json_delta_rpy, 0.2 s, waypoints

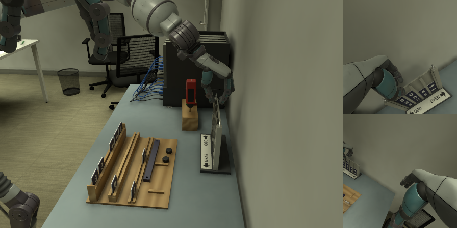R 606 -339 1339, 0 0 -100, 100 0 0, 119, tips 21 -14 152, 30 130 154, 6 130 155. L 899 196 1014, 6 1 -100, -100 7 -6, 14, tips 21 -41 153, 29 -75 155, 6 -75 155. Base. Camera 808 -720 1433, -7 88 -47, 100 8 0

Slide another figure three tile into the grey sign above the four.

{"right": {"position": {"x": -0.5, "y": 0.2, "z": 0.5}, "thumb": {"thumb_x": -0.1, "thumb_y": 0.0, "thumb_z": 0.0}}, "left": {"position": {"x": -16.5, "y": -8.3, "z": 12.0}, "rotation": {"roll": 0.0, "pitch": 0.0, "yaw": -7.0}, "thumb": {"thumb_x": 0.0, "thumb_y": 0.3, "thumb_z": 0.1}, "index": {"index_x": 0.0, "index_y": -0.4, "index_z": 0.0}, "middle": {"middle_x": 0.0, "middle_y": -0.1, "middle_z": 0.0}}, "base": {"forward": 0.1, "left": 0.0, "turn_left": 0.0}}
